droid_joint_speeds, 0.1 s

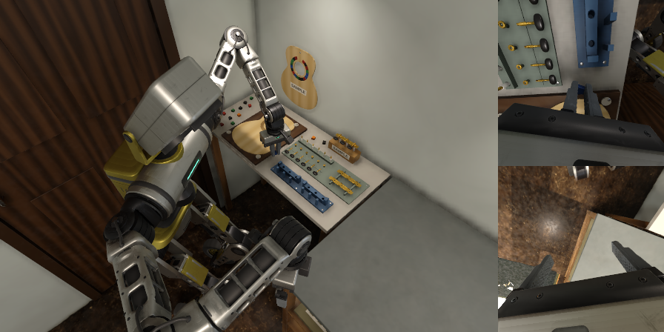R joints 106 45 -90 103 -76 99 -121, 428 -183 221, 0 0 -100, 0 100 0, 110. L joints 3 113 -35 136 -96 51 -9, 246 371 33, 0 0 -100, -76 -65 0, 13. Torso joints 355. Base. Camera 476 -446 950, -26 60 -76, 95 31 -8

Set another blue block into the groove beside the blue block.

[0.00, -0.01, 0.00, -0.01, 0.00, 0.00, 0.00, 0.00, 0.35, 0.47, -0.42, -0.08, 0.57, -0.26, -1.85, 1.00, 0.000, 0.000, 0.000, 0.00]
